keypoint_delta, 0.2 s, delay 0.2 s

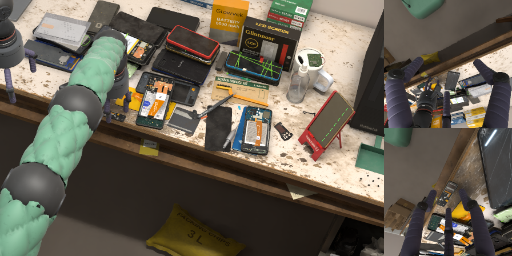R -118 1343 1061, 0 100 0, -66 0 75, 52. L -341 1153 979, 0 100 0, -95 0 31, 102. Camera 2125, 5 80 60, 100 -7 0

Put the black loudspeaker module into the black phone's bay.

R500508501487500515514500483 L500500500500500500500500500
